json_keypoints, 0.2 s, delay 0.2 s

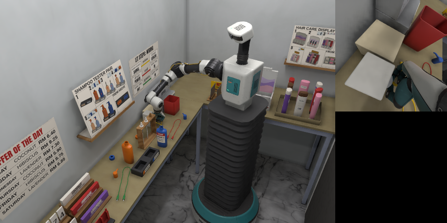R 247 -533 24, 42 -9 -90, -90 -20 -39, 0, tips 18 35 106, 19 55 108, 6 45 63, -10 42 56, -22 42 51. Base. Camera 1381 675 1264, -60 -56 -57, -66 75 -4
{"arm": {"points": [196.6, -521.7, 133.0, 255.7, -530.9, 28.4, 237.7, -534.9, 20.5], "thumb": [17.5, 34.5, 105.6], "index": [19.3, 54.6, 107.7], "middle": [6.3, 44.8, 62.7], "ring": [-10.1, 42.5, 56.0], "little": [-21.8, 41.8, 51.0]}, "base": [0.0, 0.0, 0.000]}

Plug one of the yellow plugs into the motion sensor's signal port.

{"arm": {"points": [202.2, -530.4, 137.2, 260.0, -540.7, 32.1, 241.7, -543.4, 24.2], "thumb": [18.8, 48.4, 96.7], "index": [22.3, 37.6, 94.8], "ring": [-10.0, 42.5, 55.9], "little": [-21.2, 40.9, 51.6]}, "base": [0.0, 0.1, 0.000]}
